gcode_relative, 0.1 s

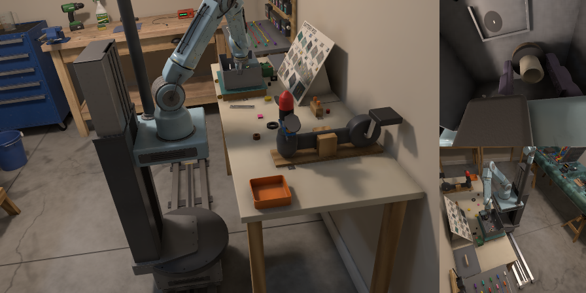R 384 332 902, 0 17 -99, 100 1 0, 46. Base. Camera 214 -1300 1539, 1 85 -52, 99 -8 -11

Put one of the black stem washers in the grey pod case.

G91 G1 X0.0 Y0.0 Z0.0 A0.0 B0.0 C0.0 S61.2
